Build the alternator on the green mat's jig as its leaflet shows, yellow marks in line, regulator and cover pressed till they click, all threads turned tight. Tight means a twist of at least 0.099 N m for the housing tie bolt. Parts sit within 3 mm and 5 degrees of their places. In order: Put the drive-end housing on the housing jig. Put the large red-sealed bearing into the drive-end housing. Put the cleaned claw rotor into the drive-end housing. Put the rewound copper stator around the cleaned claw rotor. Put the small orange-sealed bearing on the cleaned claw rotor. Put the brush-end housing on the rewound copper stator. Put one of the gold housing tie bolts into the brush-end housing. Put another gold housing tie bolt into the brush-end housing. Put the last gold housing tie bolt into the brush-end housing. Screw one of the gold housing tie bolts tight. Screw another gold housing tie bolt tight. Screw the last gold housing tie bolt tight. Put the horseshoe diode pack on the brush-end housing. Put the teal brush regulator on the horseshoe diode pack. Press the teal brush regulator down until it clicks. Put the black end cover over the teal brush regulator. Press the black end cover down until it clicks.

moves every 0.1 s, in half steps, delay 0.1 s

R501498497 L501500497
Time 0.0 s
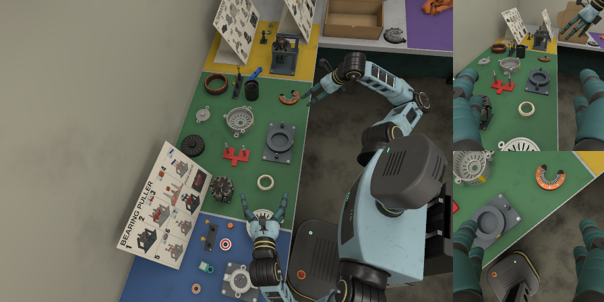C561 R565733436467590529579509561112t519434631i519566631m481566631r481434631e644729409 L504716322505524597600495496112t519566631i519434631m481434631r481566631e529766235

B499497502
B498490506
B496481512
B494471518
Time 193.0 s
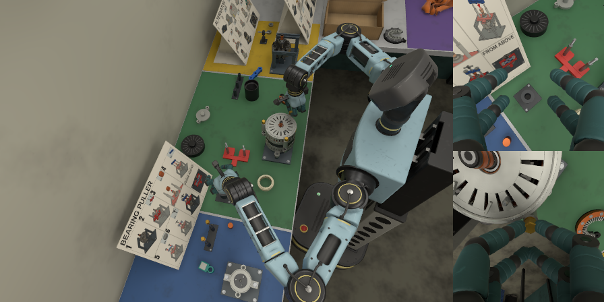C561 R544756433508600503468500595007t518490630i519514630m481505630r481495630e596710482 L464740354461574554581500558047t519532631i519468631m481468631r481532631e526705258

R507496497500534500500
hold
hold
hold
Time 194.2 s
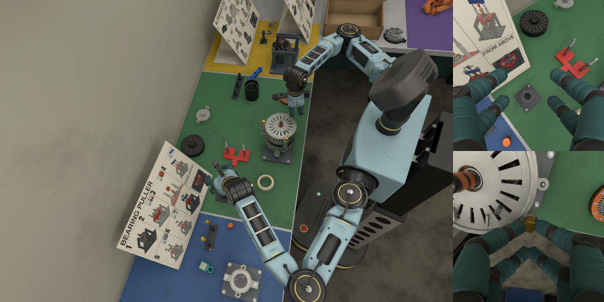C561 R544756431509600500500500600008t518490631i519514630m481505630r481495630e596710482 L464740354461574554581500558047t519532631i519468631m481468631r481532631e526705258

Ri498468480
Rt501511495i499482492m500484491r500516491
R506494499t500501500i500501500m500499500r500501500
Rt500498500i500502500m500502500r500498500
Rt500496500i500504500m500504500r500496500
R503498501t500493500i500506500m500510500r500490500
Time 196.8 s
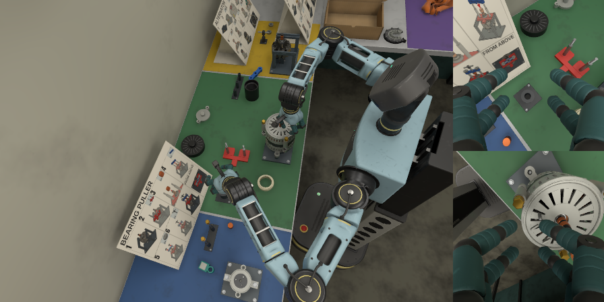C561 R535746405507600506435500576024t519480631i519520631m481520631r481480631e574699467 L464740354461574554581500558047t519532631i519468631m481468631r481532631e526705259

hold
R502504495
hold
hold
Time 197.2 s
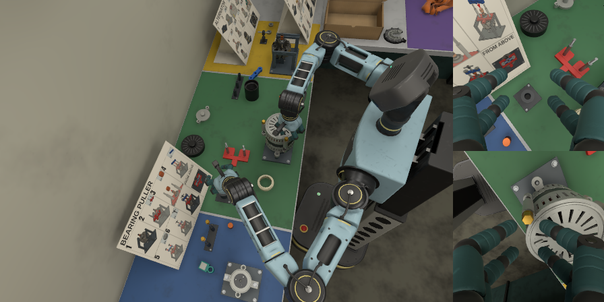C561 R534749402506600506428500569024t519480631i519520631m481520631r481480631e571701463 L464740354461574554581500558047t519532631i519468631m481468631r481532631e526705259

R503500501
R504510500500512500500t500502500i500497500m500498500r500502500
R508528498500538500500t500507498i500490497m500490497r500510497
R511538495500562500500t500505500i500495500m500496500r500504500
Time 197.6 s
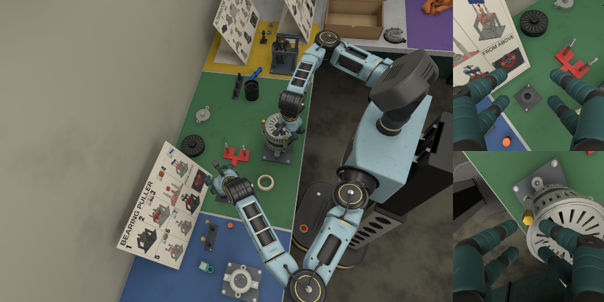C561 R534750402506600506431500572021t519481631i519519631m481519631r481481631e571701464 L464740354461574554581500558047t519532631i519468631m481468631r481532631e526705259

R510530493500574500500t500504501i500496501m500497501r500503501
R510516493500566500500t500502501i500498501m500499501r500501501
R506504495500542500500t500499501i500502501m500497501r500503501
R505500497498520501500t500498500i500503500m500496500r500504500
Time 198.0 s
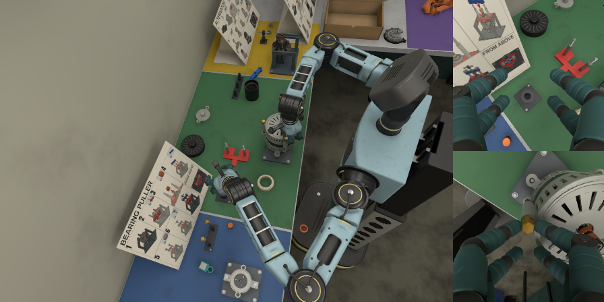C561 R535755401508600503464500593012t519486631i519513631m481514631r481486631e571703464 L464740354461574554581500558047t519532631i519468631m481468631r481532631e526705259

Rm500496500r500504500
Rm500495500r500505500
R503500501500502500500m500496500r500504500
Rm500496500r500504500
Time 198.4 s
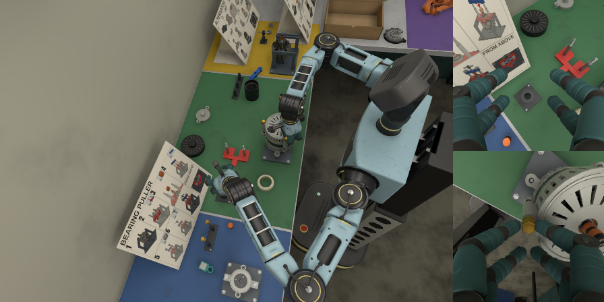C561 R535755400508600502469500595015t519484631i519515630m481509631r481491631e571704464 L464740354461574554581500558047t519532631i519468631m481468631r481532631e526705259

Rm500496500r500505500
R502500499500520500500t500506498i500494498m500494497r500506497
R503500492500562500500t500512495i500485494m500486492r500514492
R503500488500602500500t500516493i500477489m500478486r500522486
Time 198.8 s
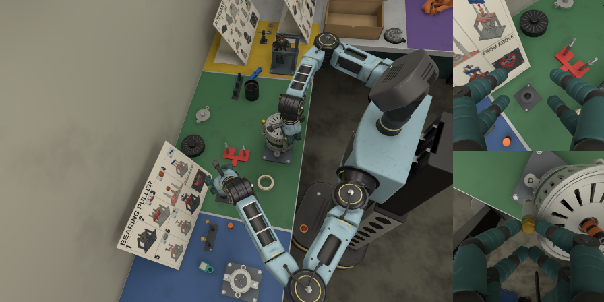C561 R535755400508600502476500597011t519486630i519513630m481506631r481494631e571704464 L464740354461574554581500558047t519532631i519468631m481468631r481532631e526705259

R500498482500624500500i500479490r500521488
R498498481500634500500m500479488e500494500
R494498483500636500500e500490500
R490498485500638500500e503488501 Le498502501
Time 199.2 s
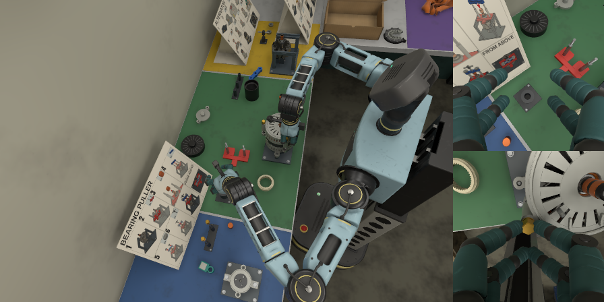C561 R535755397508600496547500588008t519488630i519512630m481505630r481495630e571703464 L464740354461574554581500558047t519532631i519468631m481468631r481532631e526705259

R488498488500636500500
R485498492501636502500
R482498495501636502500
R482498500501638502500
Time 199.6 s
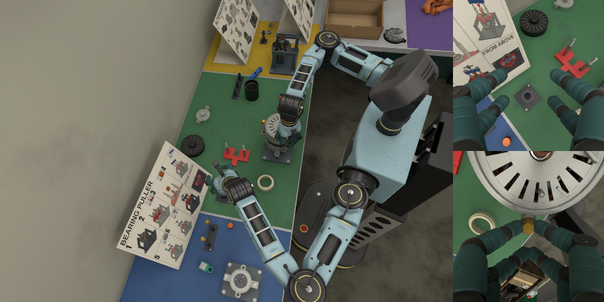C561 R532755395502600492597500526008t519488630i519512630m481505630r481495630e571702464 L464740354461574554581500558047t519532631i519468631m481468631r481532631e526705259

R482498504498638501500
R484498508498638501500
R485498511500636500500
R487498515500636500500
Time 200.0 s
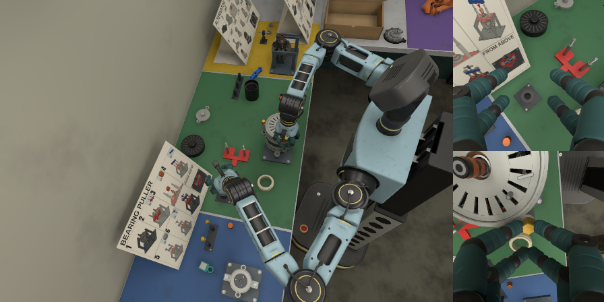C561 R529755395496600493584500446008t519488630i519512630m481505630r481495630e571700464 L464740354461574554581500558047t519532631i519468631m481468631r481532631e526705259

R491498518501636502500
R493498519501636502500
R499498521500638500500e501480497
R500496520500616500500t500507497i500488495m500488494r500512494e501480497
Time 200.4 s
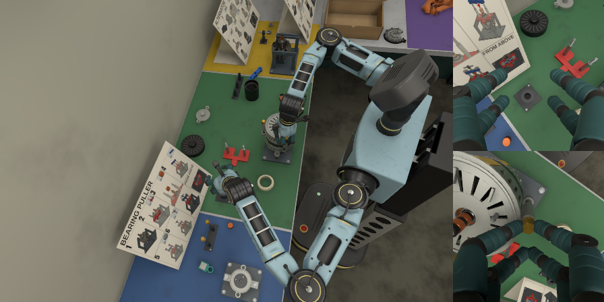C561 R527755398491600499518500402008t519488630i519512630m481505630r481495630e571698464 L464740354461574554581500558047t519532631i519468631m481468631r481532631e526705259

R502496513500574500500t500501500i500499500m500499500r500501500e498490496
Rt500498500i500502500m500502500r500498500e499496498
Rt500496500i500503500m500504500r500496500
R503498501t500496499i500504499m500504499r500496499
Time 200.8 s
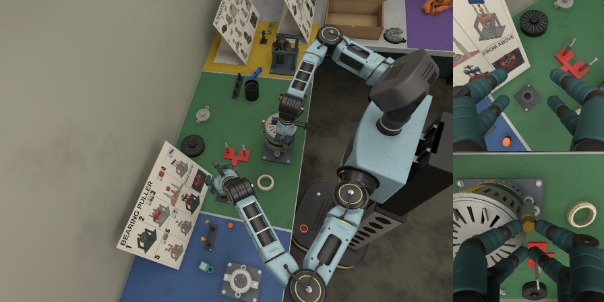C561 R526755400492600502476500403012t519486630i519515631m481507630r481492631e572696464 L464740354461574554581500558047t519532631i519468631m481468631r481532631e526705259

Rt500497500
Rt500500501i500501500m500507500r500493500
Rt500500501m500508501r500493501
R504498498500494500500t500499501i500501501r500494501
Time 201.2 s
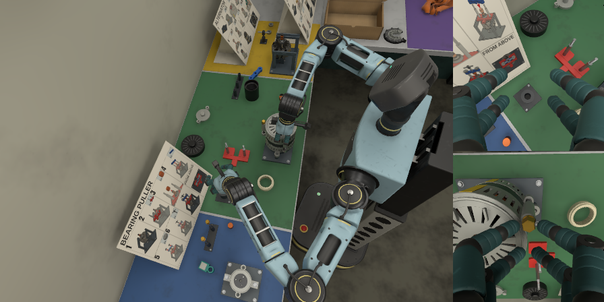C561 R526755400492600502476500403018t519483630i519517630m481513630r481487630e572695464 L464740354461574554581500558047t519532631i519468631m481468631r481532631e526705259

R504498494500458500500m500504501r500496501
R503496488500414500500
R505496482500380500500
R507498481500366500500m500501500
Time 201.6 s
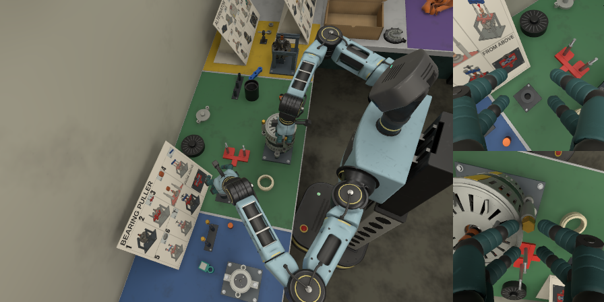C561 R527754399492600500506500400020t519482631i519518631m481518631r481482631e572696464 L464740354461574554581500558047t519532631i519468631m481468631r481532631e526705259

R512498483500362500500
R516500486500362500500
R519498489500360500500
R520500491500360500500
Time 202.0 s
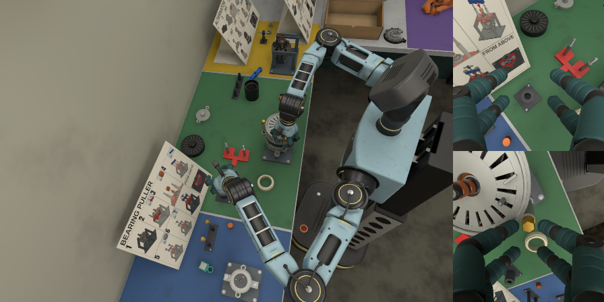C561 R528754395495600494578500437020t519482631i519518631m481518631r481482631e571699464 L464740354461574554581500558047t519532631i519468631m481468631r481532631e526705259

R522500494498360501500
R523500498498362501500
R524498504500362500500
R522500509500362500500
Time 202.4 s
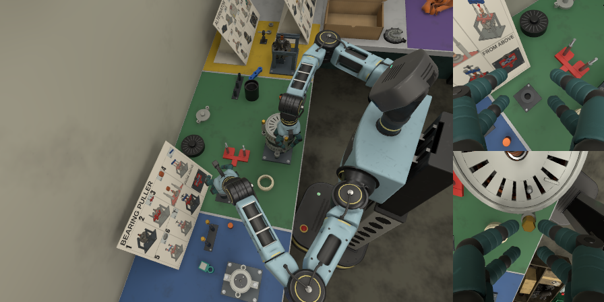C561 R532754394501600491599500516020t519482631i519518631m481518631r481482631e571701464 L464740354461574554581500558047t519532631i519468631m481468631r481532631e526705259

R519498513500360500500
R518498514500360500500
R515500517500360500500
R511500519500360500500
